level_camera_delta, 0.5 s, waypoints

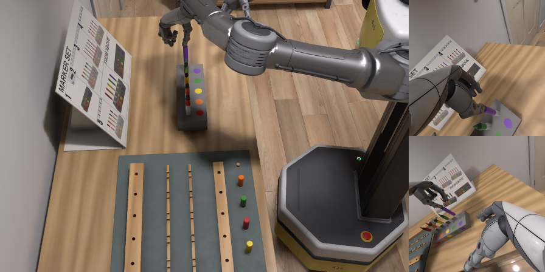R 99 1006 1289, -10 43 -90, -88 38 28, 104, tips 9 -10 133, 25 112 135, 6 113 135, -11 113 131. L -85 972 1159, 7 100 -2, 95 -8 -32, 25, tips 15 -29 135, 26 -71 135, 6 -71 135, -11 -43 71. Base. Camera 1145, 0 78 62, 100 0 0

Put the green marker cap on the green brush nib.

R501499500500500500500i500500500m500500500r500500500 L501492499500500502499t500499500i500501500m500500500r500500499 B500500500
